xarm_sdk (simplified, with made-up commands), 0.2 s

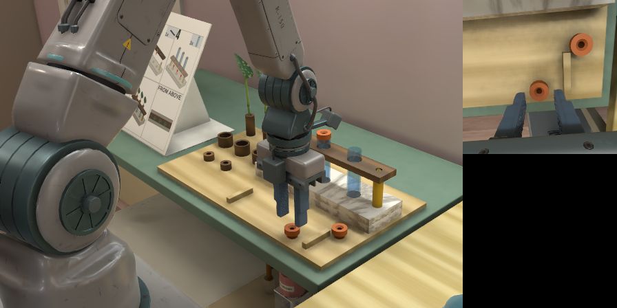R 478 85 58, 1 0 -100, -2 -100 0, 33. Camera -136 -553 624, 55 70 -45, 77 -64 -7
arm.set_servo_cartesian([478.3, 85.0, 58.2, 179.8, -0.3, -1.0])
arm.set_gripper_position(253)

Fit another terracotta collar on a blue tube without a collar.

arm.set_servo_cartesian([479.3, 85.4, 42.0, 179.8, -0.3, -1.0])
